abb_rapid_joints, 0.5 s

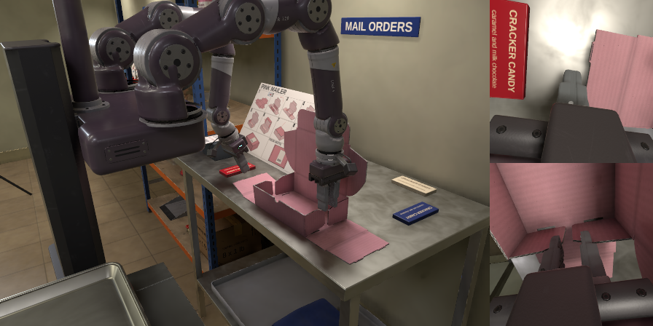R joints 5 66 8 96 -1 10 -94, 450 -220 74, 1 0 -100, 100 1 1, 25. L joints 0 66 19 105 -5 -32 5, 441 177 48, 38 -5 -92, -2 -100 5, 0. Torso joints 949. Base. Camera -204 -871 560, 49 79 -37, 84 -54 -4
T_ROB_R: MoveAbsJ [4.5,66.0,8.1,95.6,-0.9,10.0,-94.1], vmax, fine, tool0;
T_ROB_R: g_MoveTo 24.7;
T_ROB_L: MoveAbsJ [-0.5,66.1,18.6,105.1,-4.7,-32.4,4.5], vmax, fine, tool0;
T_ROB_L: g_MoveTo 0.0;
Set_torso [949.2];
Set_base [0.0,0.0,0.0];

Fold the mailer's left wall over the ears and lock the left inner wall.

T_ROB_R: MoveAbsJ [4.6,67.5,8.1,94.4,-0.5,10.2,-94.6], vmax, fine, tool0;
T_ROB_R: g_MoveTo 26.8;
T_ROB_L: MoveAbsJ [-0.5,66.6,19.1,104.8,-4.0,-34.5,3.7], vmax, fine, tool0;
